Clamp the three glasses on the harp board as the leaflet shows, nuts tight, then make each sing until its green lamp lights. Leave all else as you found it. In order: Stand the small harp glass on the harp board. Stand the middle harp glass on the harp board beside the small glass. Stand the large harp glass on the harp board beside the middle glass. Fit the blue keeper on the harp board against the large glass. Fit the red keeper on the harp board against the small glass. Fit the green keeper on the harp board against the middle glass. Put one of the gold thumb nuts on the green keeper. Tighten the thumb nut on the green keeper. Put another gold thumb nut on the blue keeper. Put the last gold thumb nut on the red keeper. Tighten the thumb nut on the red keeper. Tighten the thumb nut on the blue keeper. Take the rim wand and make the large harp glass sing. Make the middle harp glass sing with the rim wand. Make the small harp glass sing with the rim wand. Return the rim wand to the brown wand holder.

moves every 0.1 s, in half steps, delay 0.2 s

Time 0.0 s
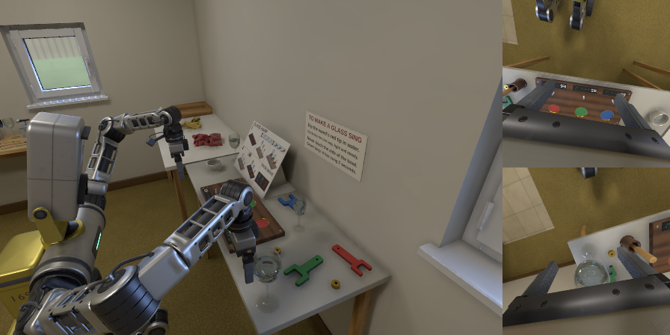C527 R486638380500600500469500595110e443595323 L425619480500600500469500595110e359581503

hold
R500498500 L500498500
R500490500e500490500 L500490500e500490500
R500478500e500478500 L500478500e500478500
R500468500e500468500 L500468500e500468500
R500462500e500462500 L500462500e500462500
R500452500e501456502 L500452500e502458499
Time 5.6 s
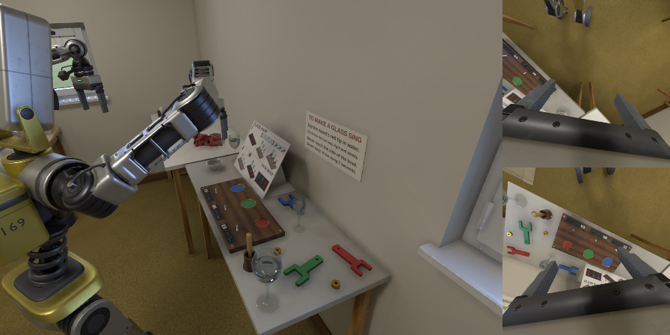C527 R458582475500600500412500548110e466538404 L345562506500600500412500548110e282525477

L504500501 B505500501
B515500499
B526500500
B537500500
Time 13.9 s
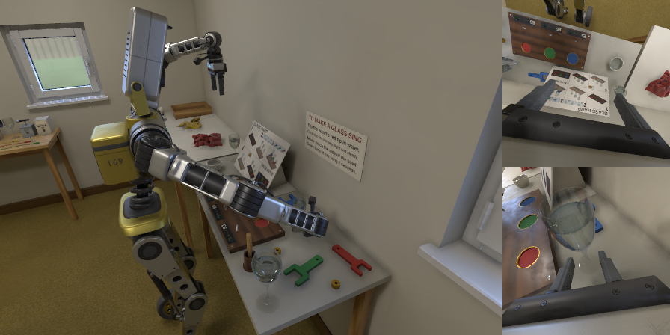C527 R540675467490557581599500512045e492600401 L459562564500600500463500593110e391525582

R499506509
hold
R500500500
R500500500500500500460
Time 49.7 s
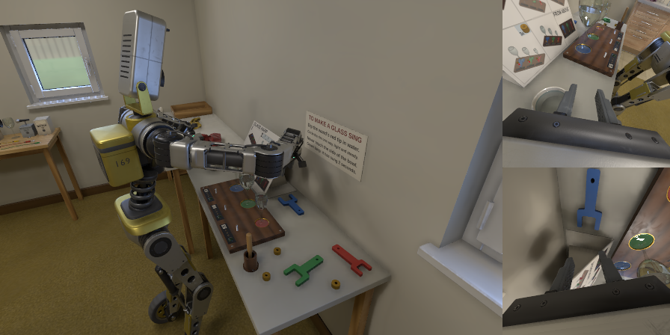C527 R532643511495591542423523441045e507583422 L423654601552550430420500440035e349588598

R535604468487528517500e496538537
R523592481494512506500
R512564492
R503538497
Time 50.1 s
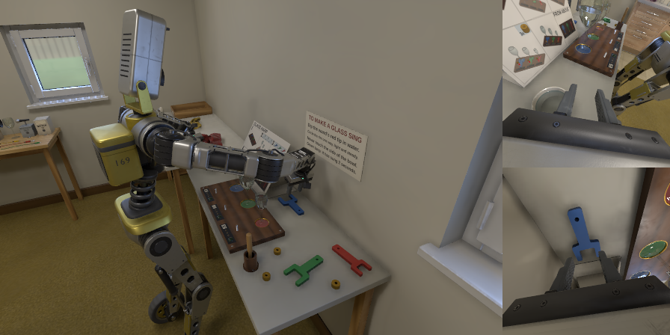C527 R540666504487594532407500462045e507592430 L423654601552550430420500440035e349588598

R502516499
R500508500
hold
R501502502
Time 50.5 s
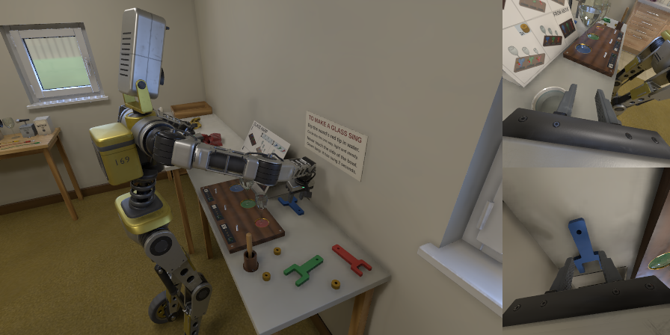C527 R541673503487594532407500463045e506596433 L423654601552550430420500440035e350588598

hold
R500500500
hold
hold
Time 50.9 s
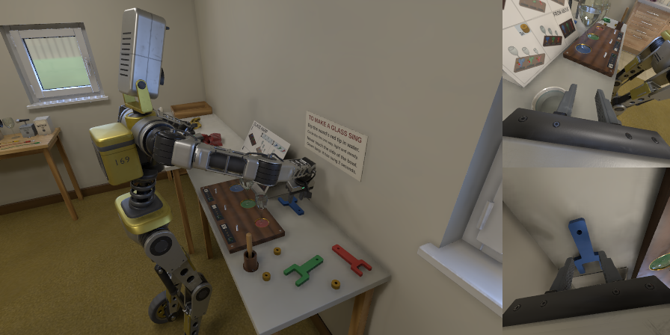C527 R541674504487594532407500463045e506597433 L423654601552550430420500440035e350588598

hold
hold
hold
R499498498
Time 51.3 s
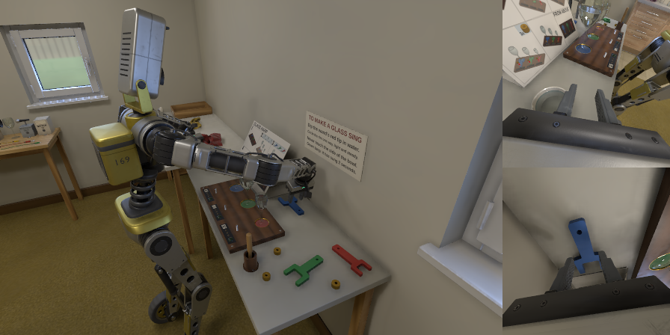C527 R541674504487594532407500463045e506596433 L423654601552550430420500440035e350588598

hold
hold
hold
R500510500
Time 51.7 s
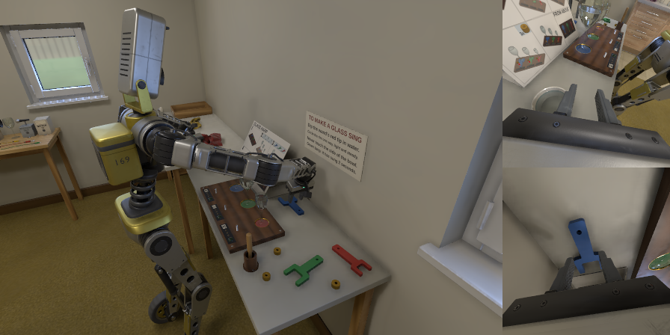C527 R541673503487594532407500463045e506596433 L423654601552550430420500440035e350588598

R500520500500496500500
R499536503
R499544503498496501500
R500540500
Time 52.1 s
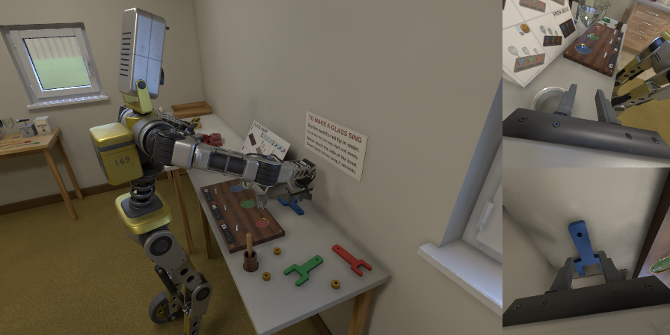C527 R541676503487594532408500461045e506597434 L423654601552550430420500440035e350588598

R500526500500498500500
R500514500
hold
hold
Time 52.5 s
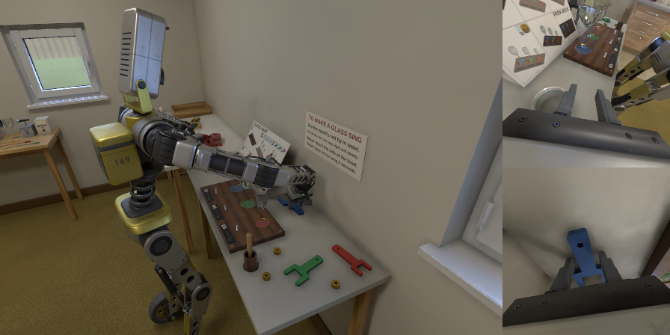C527 R541683504486594531409500459045e504602438 L423654601552550430420500440035e350588598

R500500500500500500472
hold
hold
hold
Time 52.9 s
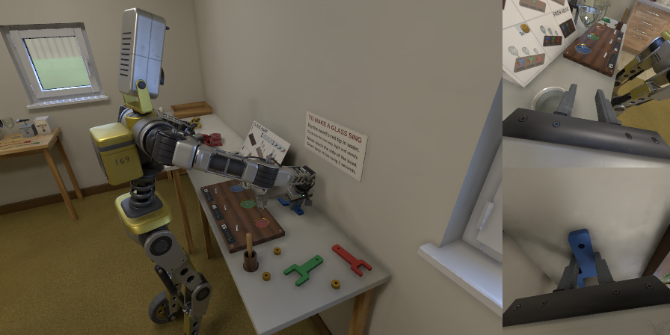C527 R541684504486594531409500459029e504602438 L423654601552550430420500440035e350588598

hold
hold
hold
hold
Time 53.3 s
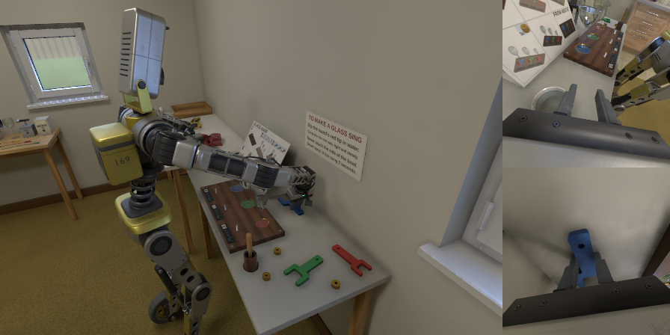C527 R541684504486594531409500459028e504602438 L423654601552550430420500440035e350588598

R500486500
R500470500
R502442499500502500500e513464476
R500418500500504500500e514452469
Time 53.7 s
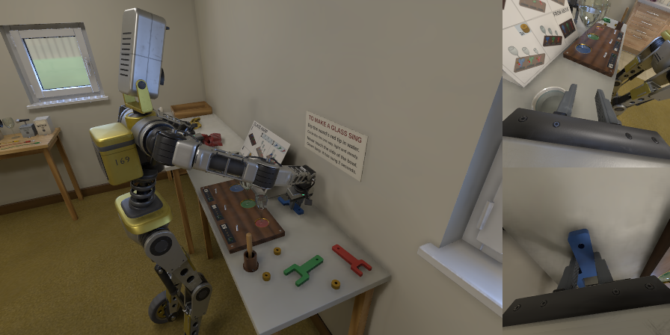C527 R541682504486594531409500459028e504602438 L423654601552550430420500440035e350588598

R500392500498508501500e512442464
R500374500496516501500e511438466
R501366497494524502500e508436469
R501366497492532503500e503438473
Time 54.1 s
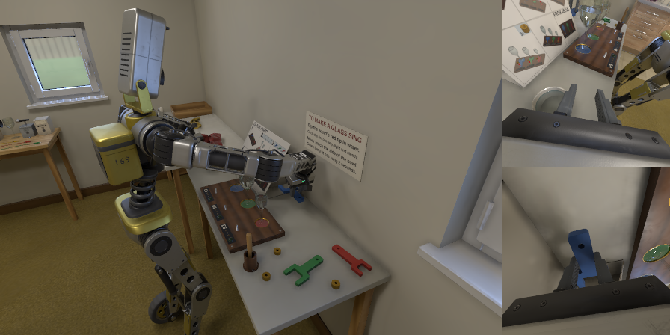C527 R541663504488594531407500464028e507593432 L423654601552550430420500440035e350588598

R504366499492536501500e503436484
R500368500492538501500
R479372507494542500500
R453386512494548500500
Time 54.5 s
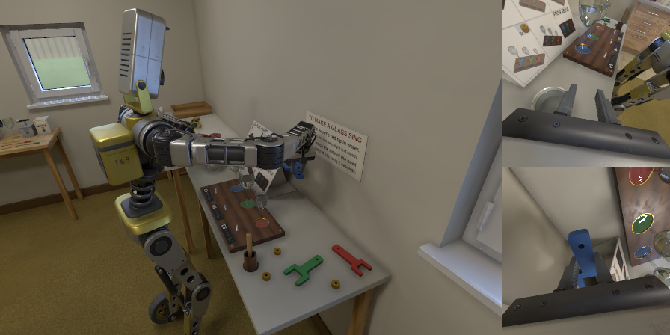C527 R542634503495596528401498487028e508579426 L423654601552550430420500440035e350588598

R420420520496548499500
R392456530496546499500e497466503
R377484536497544499500e499472515
R373496537498542501500e501476527
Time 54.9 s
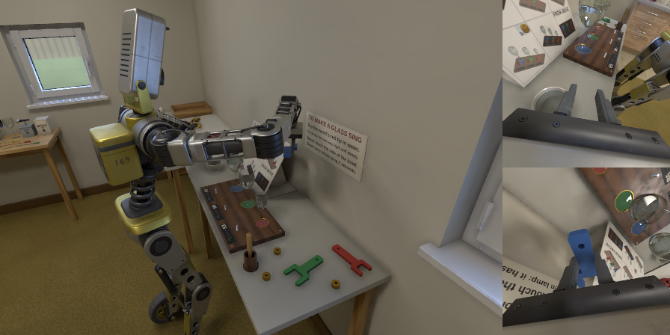C527 R529613506504597524402499521028e507569424 L423654601552550430420500440035e350588598

R372502535500540500500e502478546
R372502533500538500500e501478561
R371500536502538499500e496472578
R371500536502540499500
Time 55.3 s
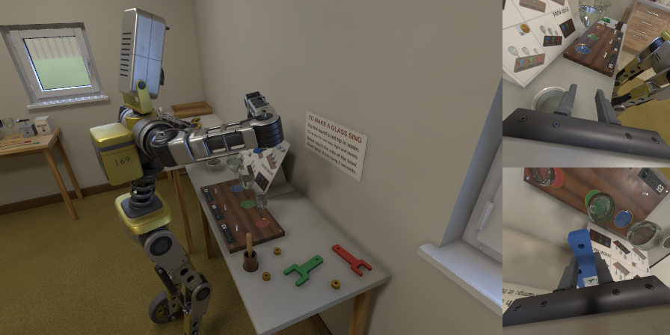C527 R502612514513597521413501549028e507563430 L423654601552550430420500440035e350588598

R372500535503540497500
R372500535503540497500
R372500535504540499500
R372502533506540498500e436466625
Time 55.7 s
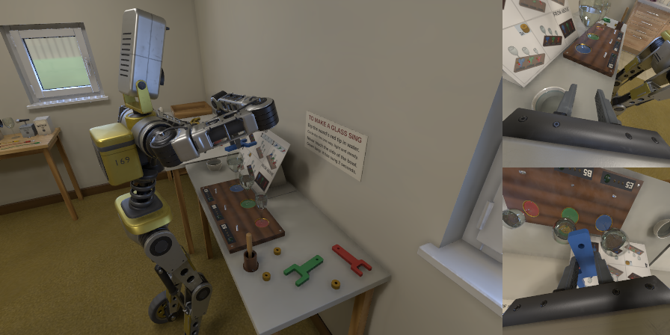C527 R475612521521596518430502571028e505557449 L423654601552550430420500440035e350588598

R376516534505540496500
R386538530505536496500
R414576522506526498500
R448608514504516499500
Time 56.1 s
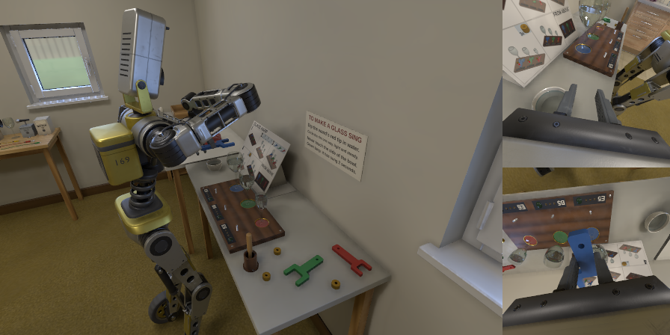C527 R448614529528595513453502588028e492550476 L423654601552550430420500440035e350588598

R477628506
R494632502e484568533
R502626499e489562523
R507616502e491562516
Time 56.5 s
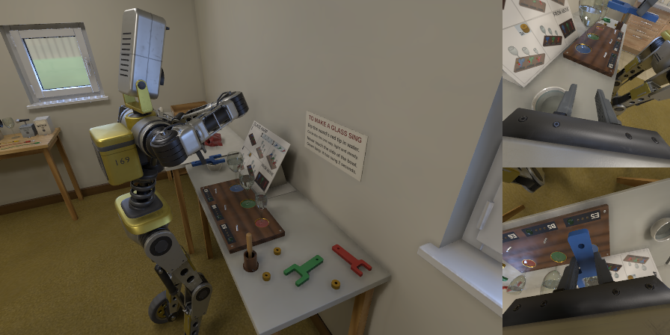C527 R438638531531594512463501593028e482560492 L423654601552550430420500440035e350588598

R512604504e502574506
R522588507e509578495
R539562514
R554536521
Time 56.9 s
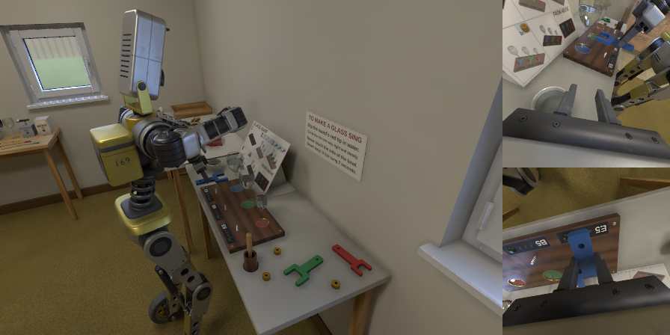C527 R440662532530595512462500593028e480574496 L423654601552550430420500440035e349588598

R557516524
R552506522
R540502516
R527500509
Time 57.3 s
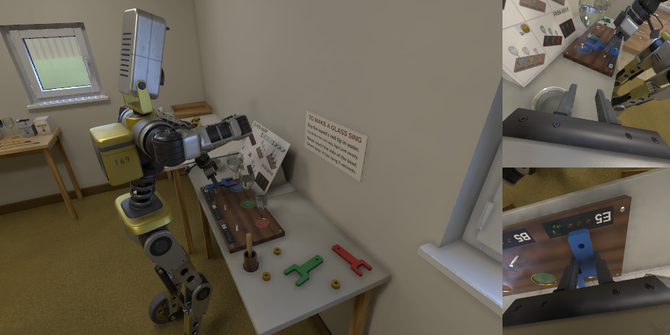C527 R451669536530595512462500593028e484581493 L423654601552550430420500440035e350588598

R515500505
R508500504
R505500502
hold
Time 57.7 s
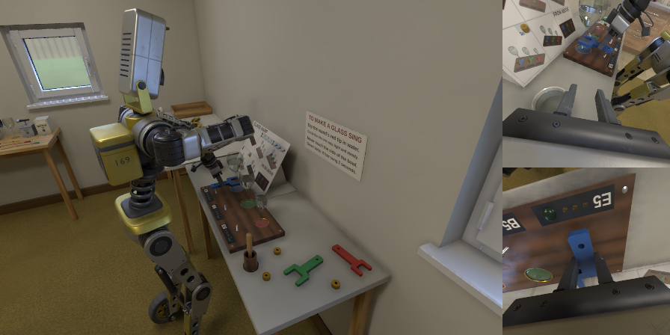C527 R456669538530595512462500593028e486581490 L423654601552550430420500440035e350588598

hold
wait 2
R500504500
R500508500
R500512500
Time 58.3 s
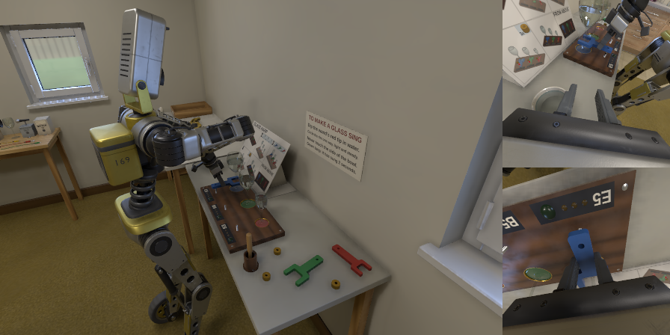C527 R456669538530594512462500593028e486581490 L423654601552550430420500440035e350588598

R500512500502500499500
R500512500
R500510500
R500506500
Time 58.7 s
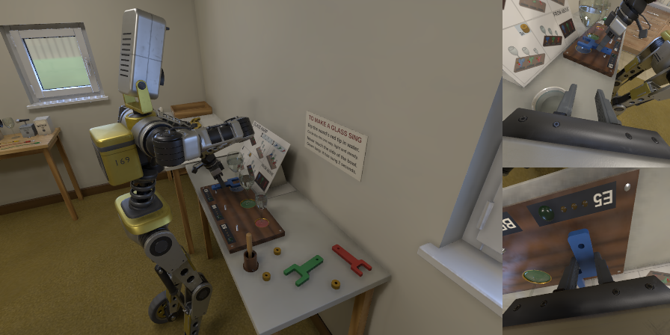C527 R457672538531594513462500593028e486583490 L423654601552550430420500440035e350588598

hold
hold
R500504500e497496503
R500510500
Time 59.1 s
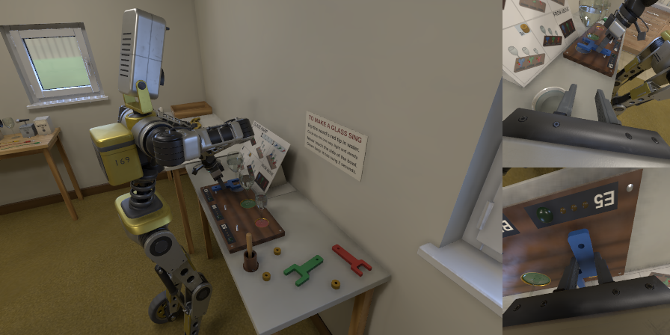C527 R457673538531594513462500593028e486584490 L423654601552550430420500440035e350588598

R500518500
R500522500
R500518500
R500514500
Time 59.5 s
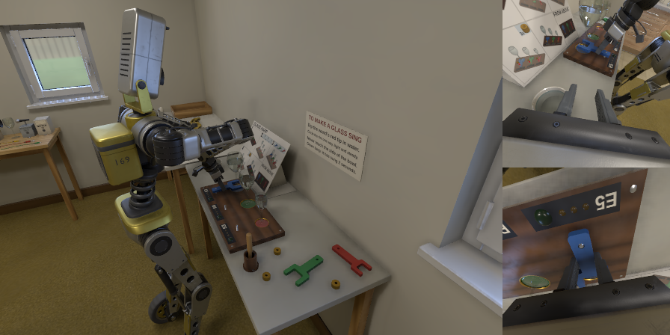C527 R457676538531594513462500593028e485584491 L423654601552550430420500440035e350588598

hold
hold
hold
R500500500500500500512
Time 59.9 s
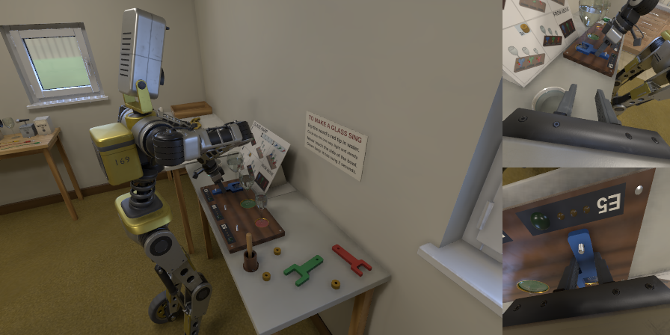C527 R457678538531594513462500593028e485587491 L423654601552550430420500440035e350588598

hold
hold
hold
R500492500
R500480500
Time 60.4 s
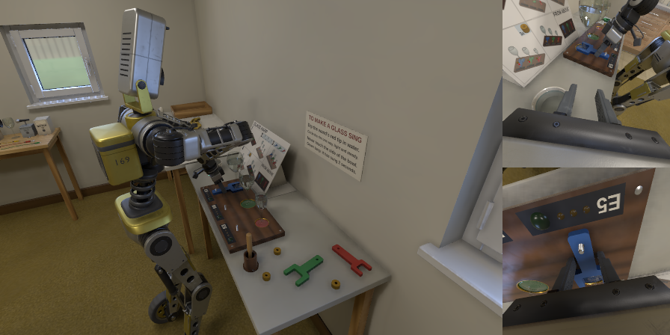C527 R457678538531594513462500593040e485587491 L423654601552550430420500440035e350588598

R501460497
R501434491500502500500e512454493
R508416469498508501505e528438477
R514408438499516504500e539434456
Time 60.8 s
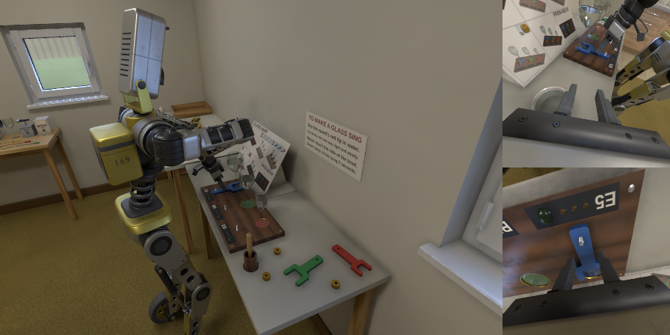C527 R457672538530594513462499593040e486584490 L423654601552550430420500440035e350588598

R520406414500526506500e549434436
R523404405500536506500e546436426
R524406402498542505500e543440419
R528410401498544505500e539444407
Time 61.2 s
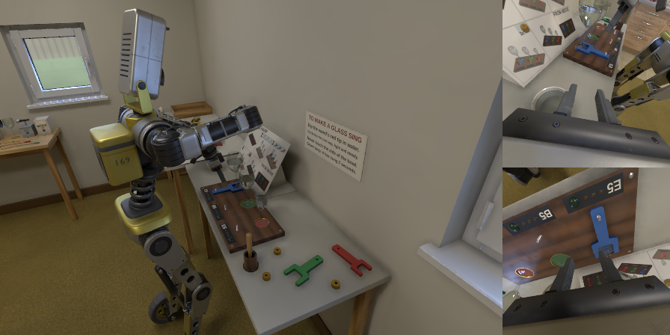C527 R460652524529595509476498597045e494570482 L423654601552550430420500441035e350588598

R540420398498546505500e535448392
R556436395497546503500
R573458395497546503500
R587478399496546501500
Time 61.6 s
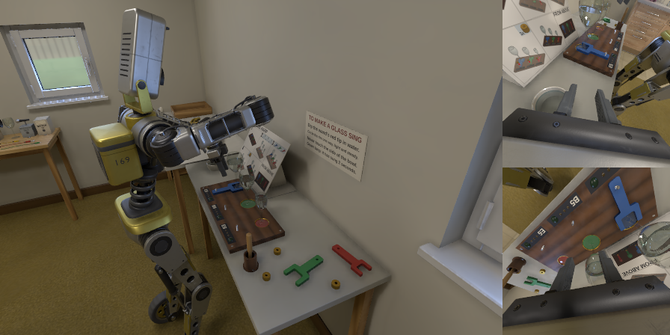C527 R467634503527596500508498600045e502558462 L423654601552550430420500440035e350588598

R596492400496546501500
R599500403496544499500e490520355
R600502405495544498500e478520368
R602502404495544498500e468528382
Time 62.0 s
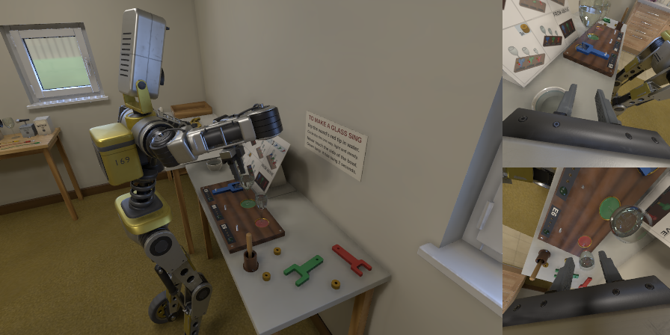C527 R485629482523597490540500592045e506557430 L423654601552550430420500440035e350588598

R602502404496544495500e463532392
R601502402495542493500
R602508406494542494500
R607518413494540494500
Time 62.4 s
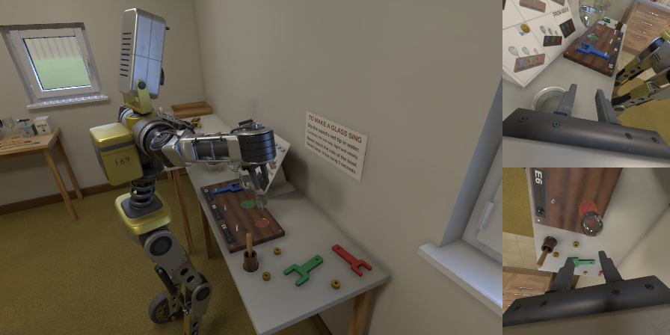C527 R506630462521596481567501575045e500563404 L423654601552550430420500440035e350588598

R609532420496532495500
R612546432496522495500
R613560442497512497500
R612568451
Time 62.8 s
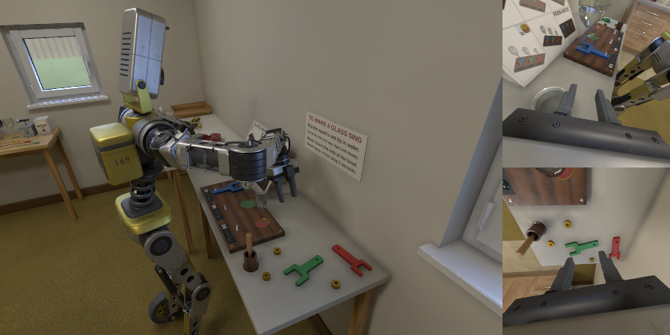C527 R528634444518595473583500555045e494569393 L423654601552550430420500440035e350588598

R610574456
R610574458
R608574459
R607574460
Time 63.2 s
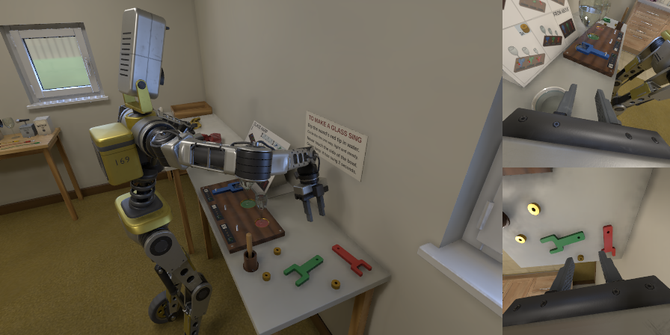C527 R551648434517594472585501552045e497572397 L423654601552550430420500440035e350588598

R592576465
R564580477
R538572488
R517550494
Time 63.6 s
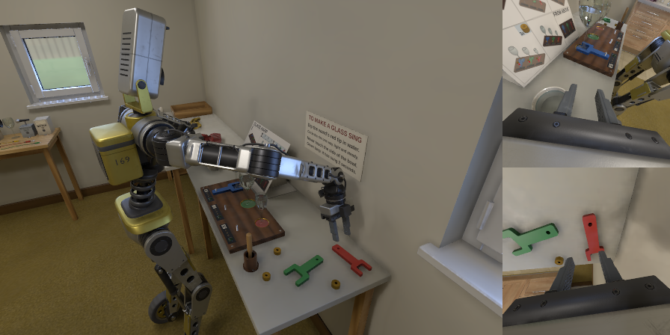C527 R571664427517594472586501552045e504579411 L423654601552550430420500440035e350588598

R506528498
R502514499
R500508500499500498500
R500504500
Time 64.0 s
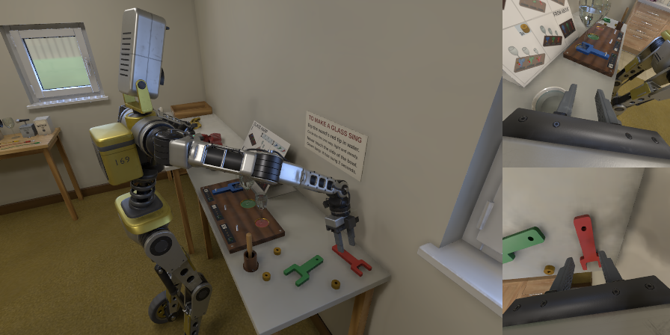C527 R575673426517594472585500552045e506587419 L423654601552550430420500440035e350588598

hold
hold
R501510502
R504520505500502500500
R505534507
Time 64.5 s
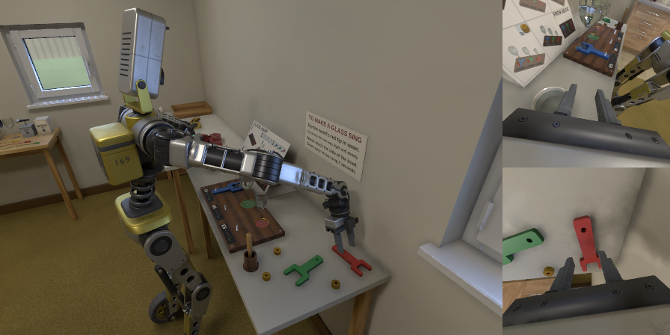C527 R575674426518594471585500552045e506587419 L423654601552550430420500440035e350588598

R505542507498502501500
R504538505498502501500
R501526502
hold
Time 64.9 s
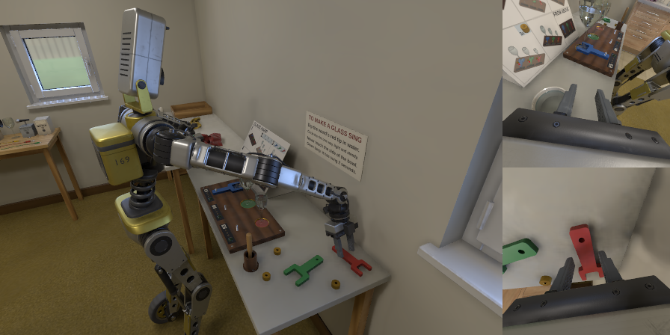C527 R575681427517594470586500551045e506593425 L423654601552550430420500440035e350588598

hold
R500500500
R500500500500500500472
hold
hold
